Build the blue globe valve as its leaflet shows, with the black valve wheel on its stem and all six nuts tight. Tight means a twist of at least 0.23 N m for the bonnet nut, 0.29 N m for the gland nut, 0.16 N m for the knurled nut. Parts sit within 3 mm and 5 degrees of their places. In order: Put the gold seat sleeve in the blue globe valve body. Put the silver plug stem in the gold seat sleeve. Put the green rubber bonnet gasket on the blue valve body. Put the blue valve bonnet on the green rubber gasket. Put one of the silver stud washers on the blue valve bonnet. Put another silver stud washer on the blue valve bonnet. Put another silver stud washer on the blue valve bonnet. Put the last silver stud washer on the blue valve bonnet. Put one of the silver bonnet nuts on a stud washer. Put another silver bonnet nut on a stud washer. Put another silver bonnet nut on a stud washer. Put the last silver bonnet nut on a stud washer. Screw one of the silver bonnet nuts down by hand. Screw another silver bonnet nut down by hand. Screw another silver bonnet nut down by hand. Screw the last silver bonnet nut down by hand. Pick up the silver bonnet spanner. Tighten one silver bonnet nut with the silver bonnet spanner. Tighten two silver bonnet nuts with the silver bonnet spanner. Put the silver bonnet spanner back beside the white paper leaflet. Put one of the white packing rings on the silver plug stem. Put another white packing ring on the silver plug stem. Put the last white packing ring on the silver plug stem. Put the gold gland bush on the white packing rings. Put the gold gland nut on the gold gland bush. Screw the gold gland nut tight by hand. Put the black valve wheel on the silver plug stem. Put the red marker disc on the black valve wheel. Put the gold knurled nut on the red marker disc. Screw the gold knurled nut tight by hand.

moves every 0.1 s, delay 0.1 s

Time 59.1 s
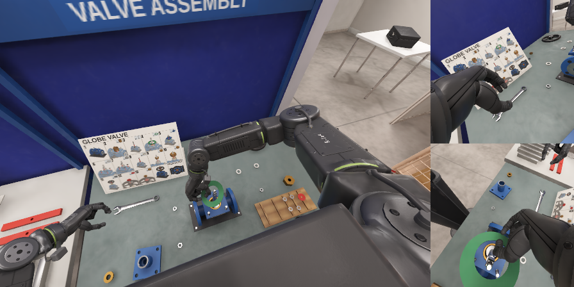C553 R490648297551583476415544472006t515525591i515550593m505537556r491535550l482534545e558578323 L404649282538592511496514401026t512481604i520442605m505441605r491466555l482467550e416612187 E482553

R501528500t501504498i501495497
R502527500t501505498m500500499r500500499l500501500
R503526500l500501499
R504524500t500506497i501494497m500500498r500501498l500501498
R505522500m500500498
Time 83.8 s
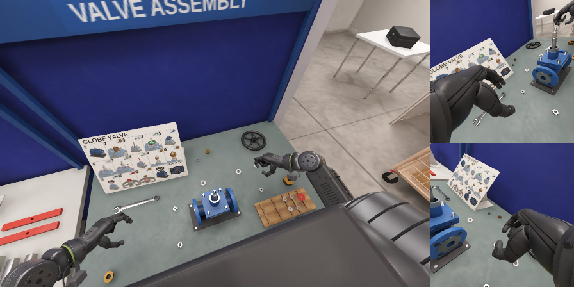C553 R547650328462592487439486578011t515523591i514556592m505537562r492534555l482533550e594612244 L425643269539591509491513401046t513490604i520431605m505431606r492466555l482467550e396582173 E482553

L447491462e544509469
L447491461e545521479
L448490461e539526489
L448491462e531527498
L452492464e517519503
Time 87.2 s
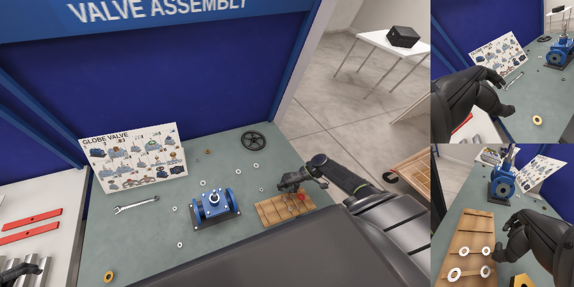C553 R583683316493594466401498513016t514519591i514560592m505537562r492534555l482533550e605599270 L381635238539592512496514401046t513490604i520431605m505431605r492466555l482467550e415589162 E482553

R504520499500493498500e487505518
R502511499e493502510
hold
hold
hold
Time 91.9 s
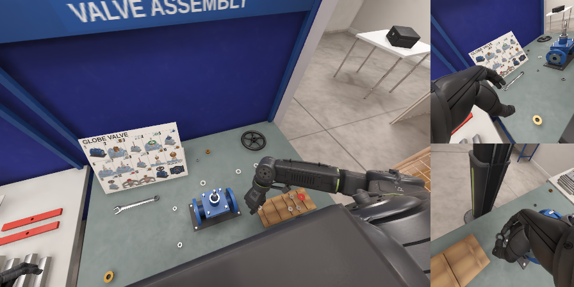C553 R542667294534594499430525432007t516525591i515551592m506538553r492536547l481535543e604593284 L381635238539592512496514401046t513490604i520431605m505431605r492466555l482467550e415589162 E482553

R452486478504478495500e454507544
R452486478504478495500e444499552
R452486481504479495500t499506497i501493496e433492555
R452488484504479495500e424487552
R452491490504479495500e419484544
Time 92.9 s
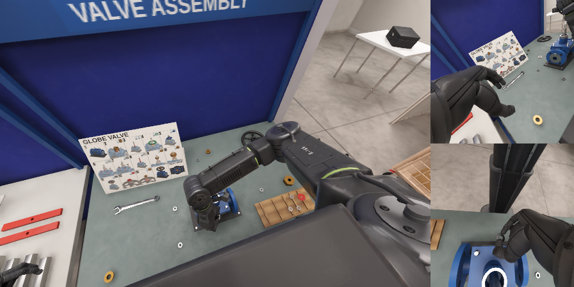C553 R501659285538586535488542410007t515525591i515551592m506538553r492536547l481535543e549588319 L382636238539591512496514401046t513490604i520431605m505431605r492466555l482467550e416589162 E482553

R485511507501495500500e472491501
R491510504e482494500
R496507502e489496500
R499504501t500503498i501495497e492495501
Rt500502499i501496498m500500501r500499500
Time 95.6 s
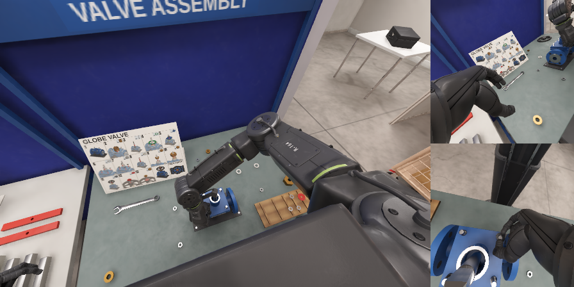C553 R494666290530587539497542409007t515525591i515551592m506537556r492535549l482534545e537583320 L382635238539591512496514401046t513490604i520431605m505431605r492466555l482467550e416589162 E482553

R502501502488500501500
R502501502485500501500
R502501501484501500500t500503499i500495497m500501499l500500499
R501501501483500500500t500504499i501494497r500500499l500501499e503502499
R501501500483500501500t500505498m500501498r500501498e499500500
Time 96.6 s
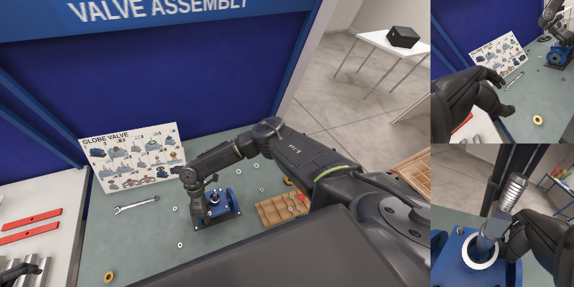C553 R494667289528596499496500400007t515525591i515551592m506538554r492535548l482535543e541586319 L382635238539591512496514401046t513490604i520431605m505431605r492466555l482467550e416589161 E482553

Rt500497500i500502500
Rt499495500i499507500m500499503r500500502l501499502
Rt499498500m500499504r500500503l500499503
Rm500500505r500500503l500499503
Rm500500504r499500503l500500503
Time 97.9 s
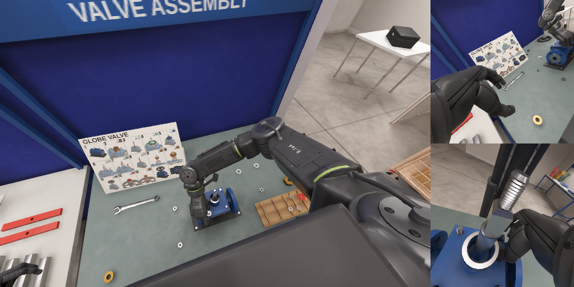C553 R494667289528596498496499400015t514520591i514559592m506537562r492534555l482533550e541586319 L382635238539591512496514401046t513490604i520431605m505431605r492466555l482467550e416589161 E482553

R514482466501507502500
R522489453502510503500e526496503
R536496453502513504500e537496502
R548499462502514504500
R558500481501515504500
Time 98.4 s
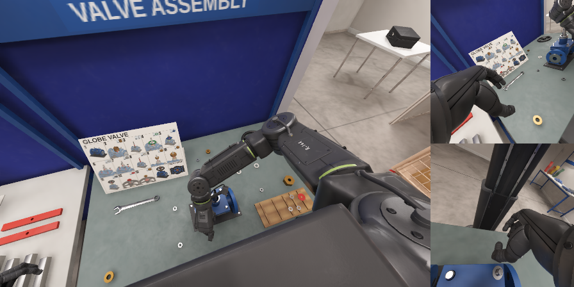C553 R501662275525597498486502401016t514520591i514559592m506537563r492534556l482533550e550583321 L382635238539591512496514401046t513490604i520431605m505431605r492466555l482467550e416589161 E482553

R564499497501514504500
R566500510501514505500
R565501516502514504500e584481471
R564503520502514504500e579480463
R564506522502514504500e568478460
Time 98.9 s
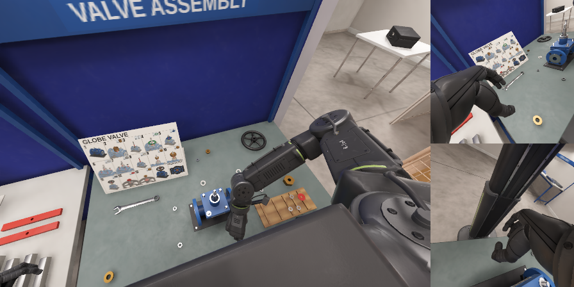C553 R526662273518598496464503407016t514520591i514559592m506537563r492534556l482533550e582577315 L381635238539591512496514401046t513490604i520431605m505431605r492466555l482467550e415589161 E482553

R563509524502514504500
R562512526503514503500
R560514528503514503500
R559516529503514503500
R558518529503514504500
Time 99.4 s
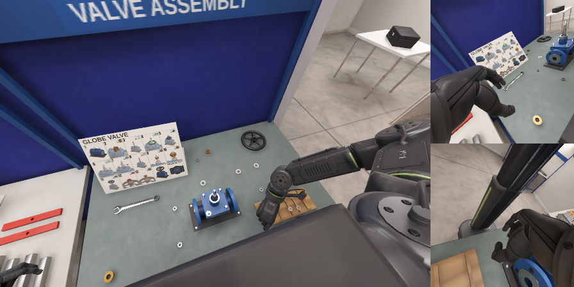C553 R553666284510599496445503417016t514520591i514559592m506537563r492534556l482533550e607568298 L381635238539591512496514401046t513490604i520431605m505431605r492466555l482467550e415589162 E482553

R558519529503514504500
R557522529503514504500
R554526528503513504500
R546532523503512503500
R535535518503511503500
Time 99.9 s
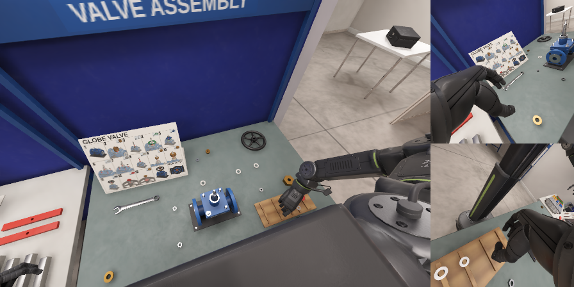C553 R578675297503600498428501431016t514520591i514559592m506537563r492534556l482533550e613566290 L381635238539592512496514401046t513490604i520431605m505431605r492466555l482467550e415589162 E482553

R522534511
R512529506
R504519502501501500500
R501511500e496511498
Re500506497
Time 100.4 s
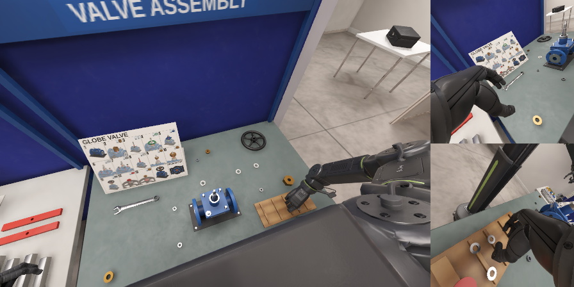C553 R588689302500600500421500438016t514520591i514559592m506537563r492534556l482533550e608577292 L381635238539592512496514401046t513490604i520431605m505431605r492466555l482467550e415589162 E482553

hold
R500500500
hold
hold
hold
hold
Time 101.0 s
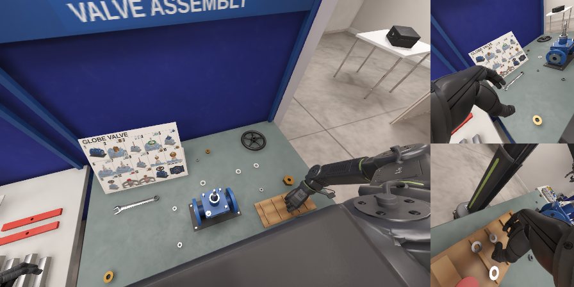C553 R589690302500600500421500439016t514520591i514559592m506537563r492534556l482533550e608578291 L381635238539592512496514401046t513490604i520431605m505431605r492466555l482467550e415589162 E482553

hold
hold
R499500499
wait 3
R499508497
R499515494e495515496
R499519494e493519495
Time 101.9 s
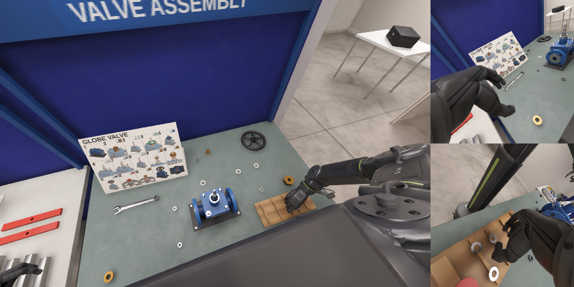C553 R588690302500600500421500439016t514520591i514559592m506537563r492534556l482533550e608579291 L381635238539592512496514401046t513490604i520431605m505431605r492466555l482467550e415589162 E482553

R500516496500501500500e494517495
R500510498
hold
hold
hold
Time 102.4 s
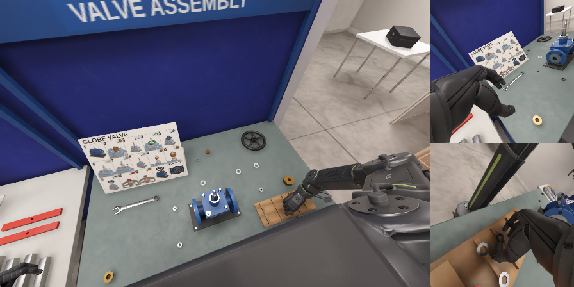C553 R588697300500600500421500439016t514520591i514559592m506537563r492534556l482533550e606585289 L381635238539592512496514401046t513490604i520431605m505431605r492466555l482467550e415589162 E482553

Rt500505500i500495500
hold
Rt501504500i501495500
Ri501495500
Ri501495500
Rt500502500i500495500
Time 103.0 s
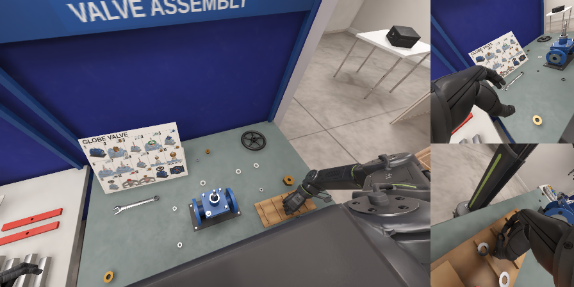C553 R588697300500600500421500439008t515525591i515553592m506537563r492534556l482533550e606585289 L381635238539592512496514401046t513490604i520431605m505431605r492466555l482467550e415589162 E482553

Rt500499499i500499499
Rt500502498i500497498m500500499r500500499
Rt500505497i501495497m500500497r500500497l501500498
Rt500507497i501494497
Ri501493497m500500497l501500498
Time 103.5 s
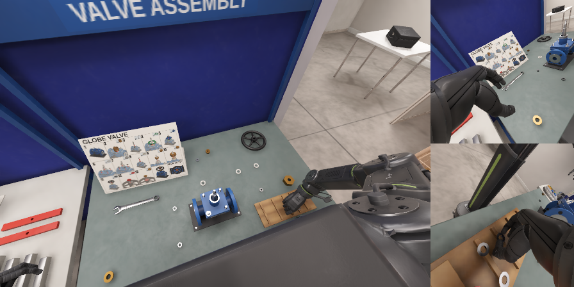C553 R588697300500600500421500439007t515524590i515551592m506537561r492534554l482533549e606585289 L381635238539592512496514401046t513490604i520431605m505431605r492466555l482467550e415589162 E482553

Rm500500497r500500498l500500498
Rr500500498
Rm500500497r500500498l500500498
hold
Rm500500498r500500498l500501498
R499497500i502492496m500500498r500500498
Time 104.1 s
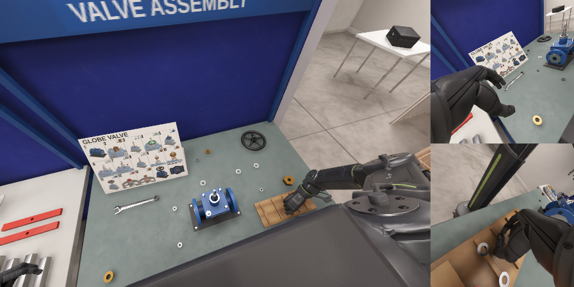C553 R588697300500600500421500439007t515525590i515551592m506537556r492534551l482533546e606585289 L381635238539592512496514401046t513490604i520431605m505431605r492466555l482467550e415589162 E482553

R497492501
R493486505m500501498r500501498l500501499e507490498
R485481511
R476480517
R467480524
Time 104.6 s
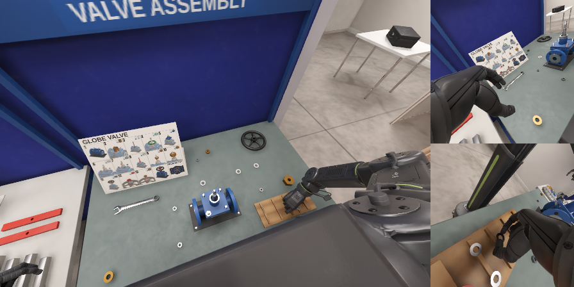C553 R586693302500600500421500439007t515525590i516551592m506538553r492535548l482535543e608582289 L381635238539592512496514401046t513490604i520431605m505431605r492466555l482467550e415589162 E482553

R460481528r499501499l500501499
R455481532
R453480533
R453479533
R453479533e482499522
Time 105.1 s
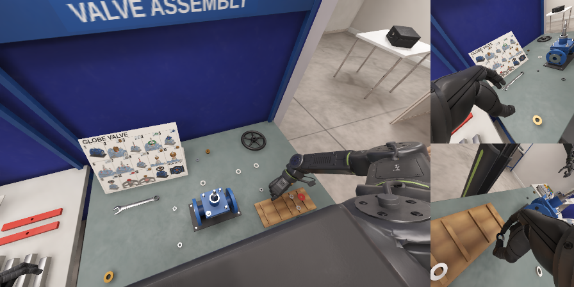C553 R569684314500600500421500439007t515525590i516551592m506538553r491536547l481536543e605580295 L381635238539592512496514401046t513490604i520431605m505431605r492466555l482467550e415589162 E482553

R453480533
R453480533
R453480533
R453479532
R453479532502501498500
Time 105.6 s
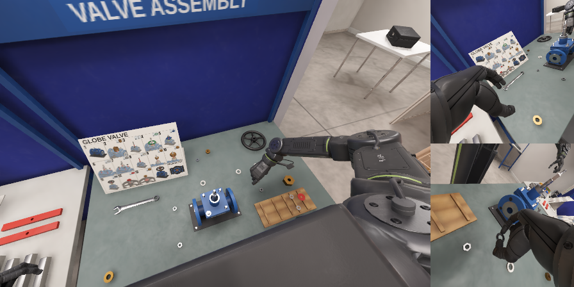C553 R548675329500600500421500439007t515525590i516551592m506538553r491536547l481536542e596580304 L381635238539592512496514401046t513490604i520431605m505431605r492466555l482467550e415589162 E482553

R452480532503502496500e469496524
R450480530504503494500e466493525
R448481526505503493500t501506498r500501500e463492525
R445483520506503493500
R443486512506503493500
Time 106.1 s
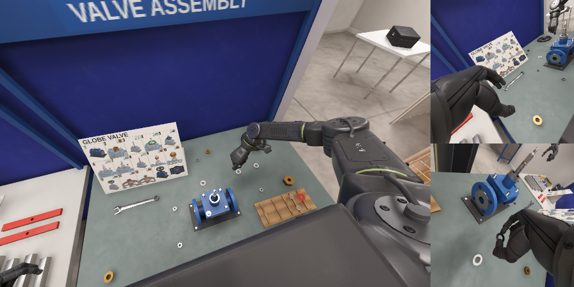C553 R526667343507600503419507442007t515525591i516551592m506538553r491536547l481536542e582579314 L381635238539592511496514401046t513490604i520431605m505431605r492466555l482467550e415589161 E482553

R441489504506504493500
R440492496505504492500e455494516
R440495489505504493500e453494514
R442497481505503493500
R445498474506503493500
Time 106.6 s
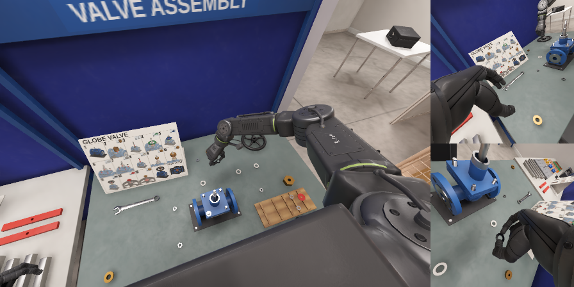C553 R501662345519598510418522447007t515524591i516550592m506538553r491536547l481536542e564576322 L381635238539592512496514401046t513490604i520431605m505431605r492466555l482467550e415589161 E482553

R454498465506503493500
R466497455505503493500
R481496449505503493500t501508497e478486505
R496496447504503494500
R507497451503503494500
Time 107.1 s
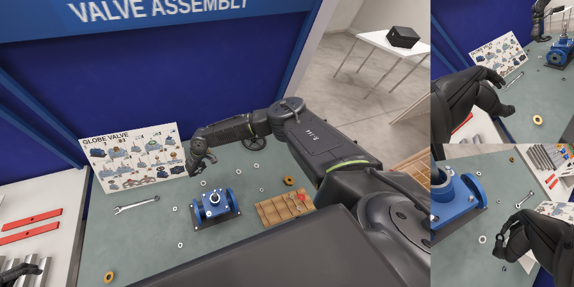C553 R482661330531594517419535453007t515524591i516550592m506538553r491536547l481536542e549573325 L382635238539591512496514401046t513490604i520431605m505431605r492466555l482467550e416589161 E482553

R511498456503503495500
R512500463502502496500
R511502468501502497500
R509505475
R507507482
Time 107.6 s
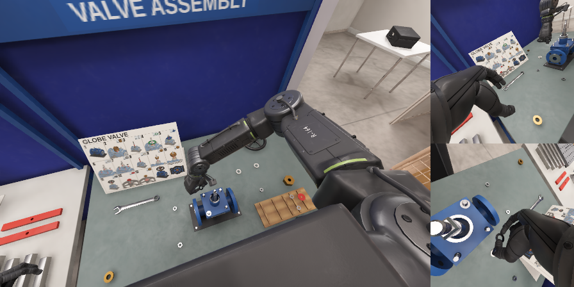C553 R486661312538590520420543458007t515524591i516550592m506538553r491536547l481536542e547570326 L382635238539591512496514401046t513490604i520431605m505431605r492466555l482467550e416589161 E482553

R504507489
R503505494
hold
hold
hold
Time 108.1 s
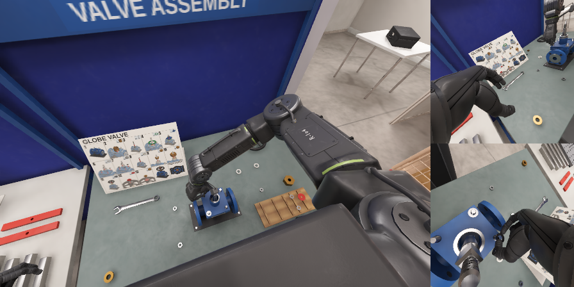C553 R487663307539590520420544458007t515524591i516550592m506538553r491536547l481536542e547572325 L382635238539591512496514401046t513490604i520431605m505431605r492466555l482467550e416589161 E482553

Rt501508496i500494497
hold
hold
hold
hold
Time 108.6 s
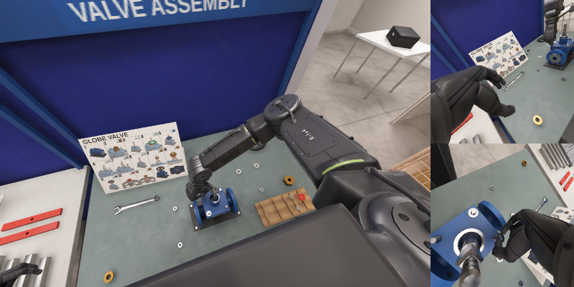C553 R487663307539590520420544458007t516524591i515551592m506538553r491536547l481536542e547572325 L382635238539591512496514401046t513490604i520431605m505431605r492466555l482467550e416589161 E482553

hold
R502499500
hold
hold
R502500499
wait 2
R501502500498501498500e494499500
R501504500496503497500t499508496e493499500
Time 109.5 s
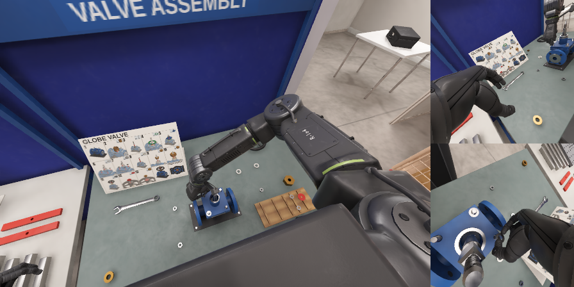C553 R487663307539590520420544458007t516524591i515551592m506538553r491536547l481536542e548572325 L382635238539591512496514401046t513490604i520431605m505431605r492466555l482467550e416589161 E482553

R501505500496503497500
R501505500
R502503499
R503502500
R504500500
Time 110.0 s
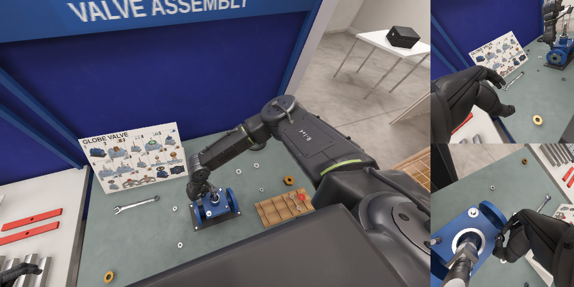C553 R488665307542589515421545459007t515524591i515551592m506538553r491536547l481536542e546573325 L382635238539591512496514401046t513490604i520431605m505431605r492466555l482467550e416589161 E482553

R504500501
R503500501499500503500
R503500501497500506500
R503500500495500509500
R503500500494500511500
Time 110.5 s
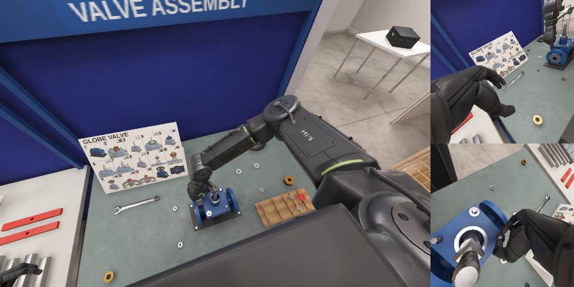C553 R488666307540591514419542458007t515525591i515551592m506538553r491536547l481536542e548573325 L382635238539591512496514401046t513490604i520431605m505431605r492466555l482467550e416589162 E482553

R503501500493500513500
R503501500492500514500
R502501500492500515500
R502501500492500516500
R502502500492500516500
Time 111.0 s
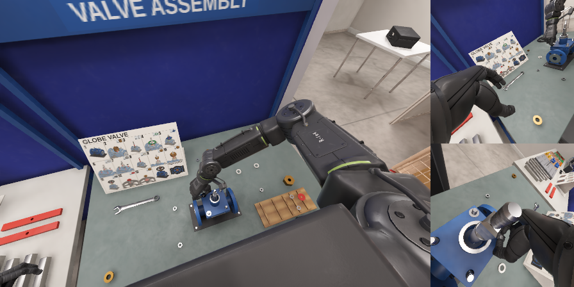C553 R488666307522597504414521454007t515525590i515552592m506538553r491536547l481536542e558576324 L382635238539591512496514401046t513490604i520431605m505431605r492466555l482467550e416589161 E482553

R502503500493500515500t500505498i501494497
R502502500495500510500t500502499i500498499
R501501500t500499500i500501500
Rt500498500i500502500
Rt500497500i500503500
